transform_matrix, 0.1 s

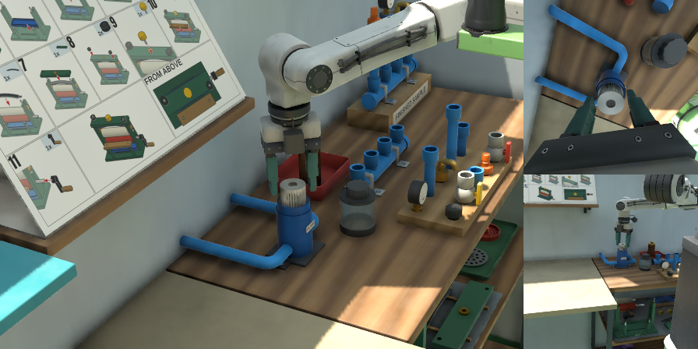R 842 9 137, 0 0 -100, -73 -69 0, 56. Base. Camera 85 1080 849, 54 -70 -47, -81 -58 -5
matrix: 0.686 -0.727 -0.002 0.842 -0.727 -0.686 -0.002 0.009 0.000 0.002 -1.000 0.137; gripper: 0.056
base: 0.000 0.000 0.000

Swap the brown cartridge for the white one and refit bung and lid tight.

matrix: 0.686 -0.728 -0.002 0.843 -0.728 -0.686 0.001 0.006 -0.002 0.001 -1.000 0.176
